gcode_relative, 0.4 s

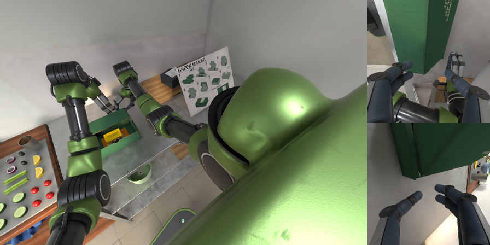R 737 -283 947, 13 60 -79, 21 76 62, 24, tips 0 -21 146, 12 20 147, -12 20 147. L 648 -206 1102, -7 -26 -96, 97 -26 -1, 62, tips 0 40 145, 12 -39 146, -12 -39 147. Base. Head -50 52. Camera 84 -60 1583, 39 -47 -79, -77 -64 0

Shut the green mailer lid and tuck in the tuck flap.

T1 G91 G1 X-9.6 Y16.2 Z-29.2 A0.4 B1.6 C-0.3 S24.9
T2 G91 G1 X-11.6 Y4.7 Z-24.0 A0.0 B0.0 C-0.2 S62.6
